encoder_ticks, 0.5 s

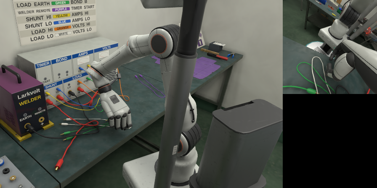R joints -24 13 115 -32 106 155, 372 115 29, 3 -6 -100, -96 -27 -2, 3, tips 24 49 155, 25 85 157, 9 62 105, -14 57 94, -30 55 85. Torso joints 410. Base. Camera -440 486 717, 75 -44 -49, -47 -88 8
1777,2198,3361,1681,3257,3813,3,24,49,155,25,85,157,9,62,105,-14,57,94,-30,55,85,410,0,0,2048

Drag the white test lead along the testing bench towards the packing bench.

1816,2228,3379,1685,3200,3808,3,24,49,155,25,84,157,9,62,105,-14,57,94,-30,55,84,410,0,0,2048
